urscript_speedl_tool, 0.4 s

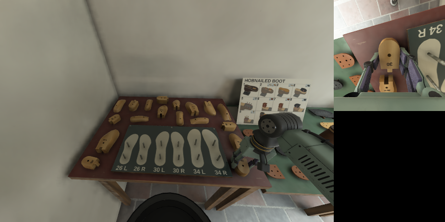R 319 489 220, 0 100 0, -96 0 29, 47. Base. Camera 1351, 0 65 76, 100 0 0

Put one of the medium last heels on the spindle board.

speedl(in_tool([-0.001, 0.004, -0.092, 0.00, 0.00, 0.00]), a=5)
rq_move(175)
set_base([0.000, 0.000, 0.000])
